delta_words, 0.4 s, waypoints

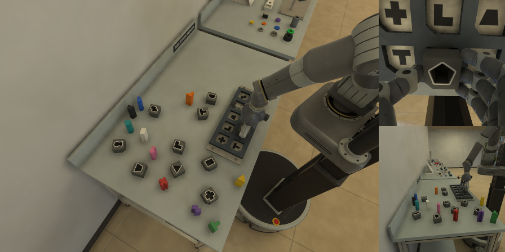R 299 855 518, 1 100 0, 48 -1 88, 49, tips 0 -37 175, 30 35 178, 0 35 178, -30 34 178. Base. Camera 927, 3 85 52, 100 -3 0

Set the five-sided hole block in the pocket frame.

R down 10 tipaway 0 close 15t500517496i500490498m500491498r500492498
